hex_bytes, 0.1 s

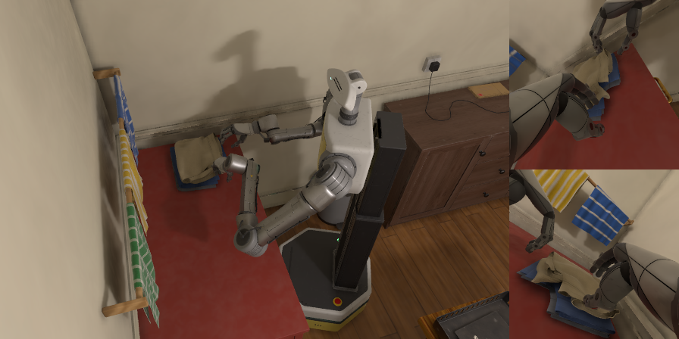R -124 1400 1455, -61 79 -9, -78 -62 -12, 48, tips 13 19 134, 25 83 135, 7 83 135, -11 83 131. L -132 1425 1267, -3 100 6, 60 7 -80, 43, tips 14 -21 134, 24 -80 136, 7 -80 136, -11 -81 132. Base. Camera 2328, 0 74 68, 100 0 0

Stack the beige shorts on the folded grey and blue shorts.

8008008008008008008A08008008008008008008008008008008008007B780680C8C181B8588EB8008008008008008008007F0801800800800800800800
